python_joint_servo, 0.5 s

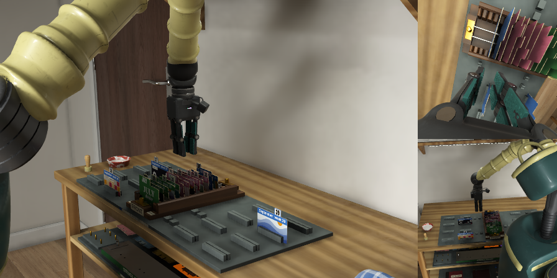R joints 131 10 29 97 -39 -47 -28, 773 -64 131, 0 0 -100, -94 35 0, 24. Torso joints 603. Camera -486 -1028 541, 80 56 -24, 57 -82 -2
arm.servo_j([2.292, 0.171, 0.498, 1.686, -0.675, -0.827, -0.483])
arm.gripper.move(0.024)
torso.move(0.603)

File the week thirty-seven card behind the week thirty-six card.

arm.servo_j([2.230, 0.040, 0.568, 1.572, -0.626, -0.855, -0.414])
